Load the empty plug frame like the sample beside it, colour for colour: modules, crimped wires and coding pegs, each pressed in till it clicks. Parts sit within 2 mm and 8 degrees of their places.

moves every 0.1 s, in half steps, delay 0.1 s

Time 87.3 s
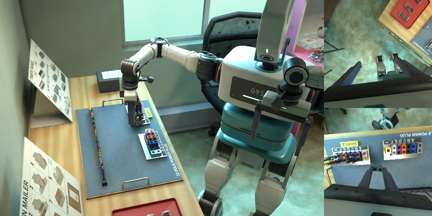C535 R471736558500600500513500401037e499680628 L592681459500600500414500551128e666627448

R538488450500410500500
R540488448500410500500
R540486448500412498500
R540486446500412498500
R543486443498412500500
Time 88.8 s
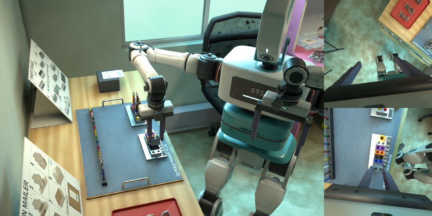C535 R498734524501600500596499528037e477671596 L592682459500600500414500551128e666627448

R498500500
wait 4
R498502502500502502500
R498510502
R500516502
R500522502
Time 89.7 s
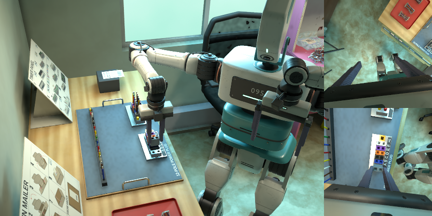C535 R497736524500600500596500527037e477671597 L592682459500600500414500551128e666627448

R500524502
R500522502
R500520500
R500522500
R500522500
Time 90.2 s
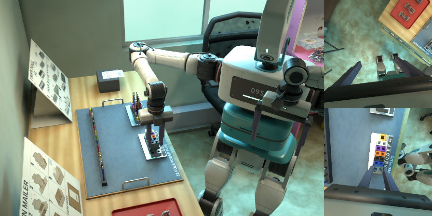C535 R497741525500600500596500527037e477672597 L592682459500600500414500551128e666627448

R498524500
R498526500
R498526500
hold
R500508500
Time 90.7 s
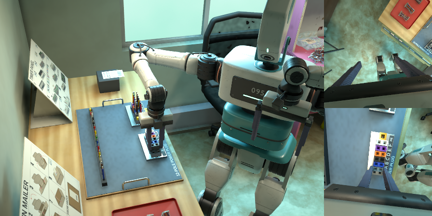C535 R497744524499600500596501527037e477673597 L593682459500600500414500551128e666627448

R500498502
R500496500
hold
hold
hold
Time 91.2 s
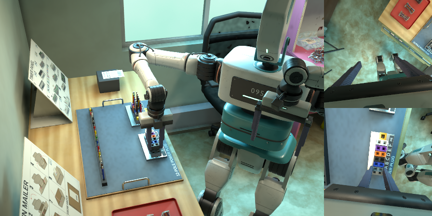C535 R497744524500600500596500527037e477673597 L592682459500600500414500551128e666627448

R500496500502500500510
R500496500502500500508
hold
hold
R500498502
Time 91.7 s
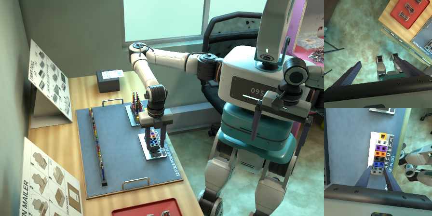C535 R497744524499600500596500527047e477673596 L592681459500600500414500551128e666627448

R500484500500496500500
R496468500500494500500
R474462497500490500500
R444464494500484498500
R411470488500474500500
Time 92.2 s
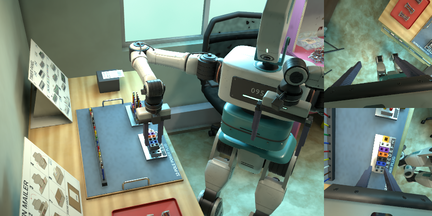C535 R491736524500600500594500534045e477672597 L592682459500600500414500551128e666627448

R387474485500464500472e499490494 Le500502500
R377474484500460500500
R375474483500458502500
R375476483500460502500
R375478483500462502500
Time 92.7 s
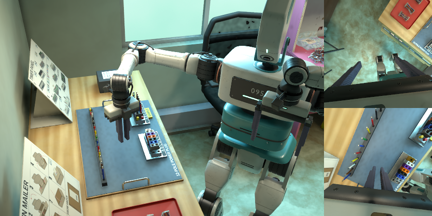C535 R462730520501600500578499563017e476670594 L592682459500600500414500551128e666627448

R387484485500470502500
R407496487502480504500
R443512491502488504500
R474522497
R492518499
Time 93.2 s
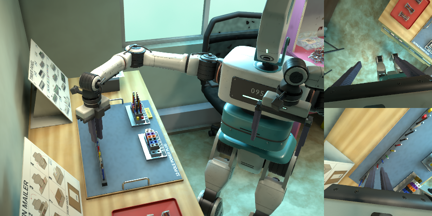C535 R439728516501600500563499577017e474668582 L592682459500600500414500551128e666627448

hold
hold
hold
hold
R502526500498500500500
R502548500e501502506
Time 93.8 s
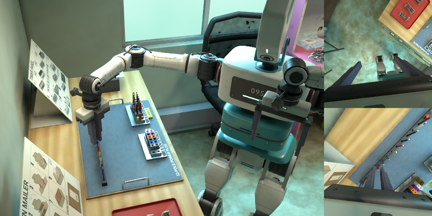C535 R438730516500600500563500577017e474669582 L592682459500600500414500551128e666627448

R502546502e501502506
R500526500500500500483
R500512500
R500504500
hold
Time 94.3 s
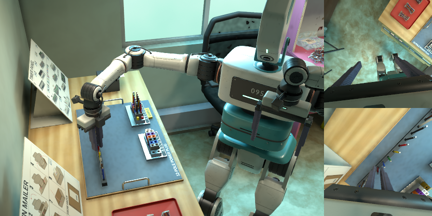C535 R439739516500600500563500577016e474670583 L592682459500600500414500551128e666627448

hold
hold
R500498500
R500484500
R502464500
R512448501
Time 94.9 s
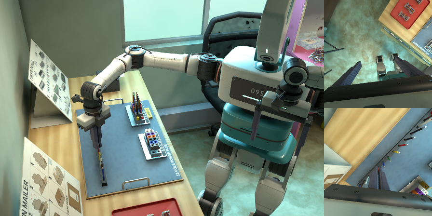C535 R439735516500600500563500577004e474669583 L592682459500600500414500551128e666627448

R528444503
R563458509500496500500
R599476516500490498500
R617486520500486498500
R622488520500486498500
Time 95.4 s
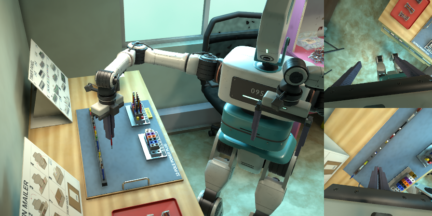C535 R455726519499600499560501580004e475668590 L592682459500600500414500551128e665627448

R625488519500486498500
R625490519500486496500
R620498520502490496500
R608506521502494496500
R579510517
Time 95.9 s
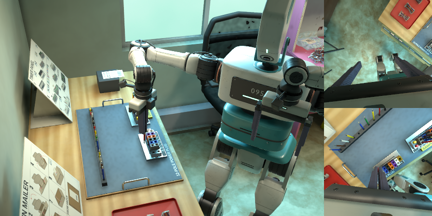C535 R488724525499600500550501587004e478670598 L592682459500600500414500551128e665627448

R547510510
R524508505
R512506501
hold
hold
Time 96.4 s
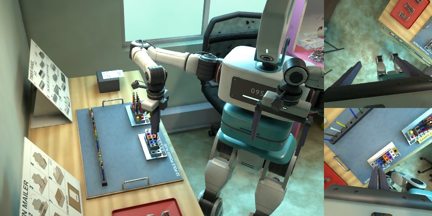C535 R497726527500600500550500587004e478670599 L592682459500600500414500551128e665627448

R500500500
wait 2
R502504500500498502500
R502508500
R502516500
R502522500
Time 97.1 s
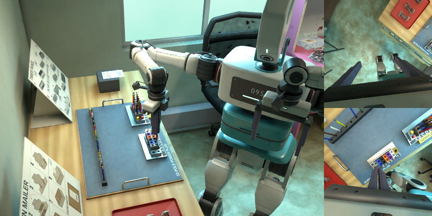C535 R497727527499600500549500587004e478670598 L592682459500600500414500551128e666627448

R502526500
R500528500
R500526500
R500520500
R502518500
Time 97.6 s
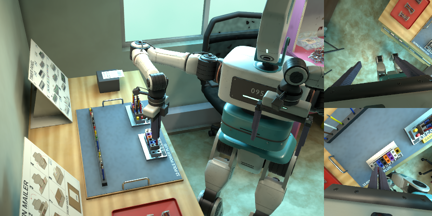C535 R498733527499600500549500587004e478671599 L592681459500600500414500551128e666627448

hold
R500508500
R500498500
R500496500
R502496500
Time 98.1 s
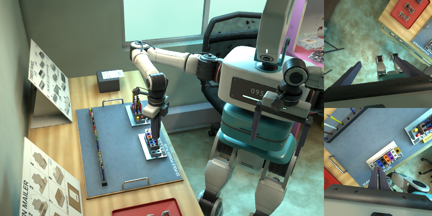C535 R498733527500600500549500587004e478672599 L592682459500600500414500551128e666627448

hold
hold
R502496500500500500510
R502496500500500500508
hold
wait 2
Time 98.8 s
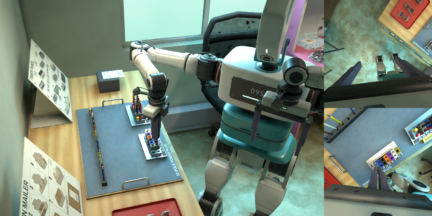C535 R498733527499600500549500587014e478672599 L592681459500600500414500551128e666627448

hold
R498498500
R500484500
R500464500
R496440502
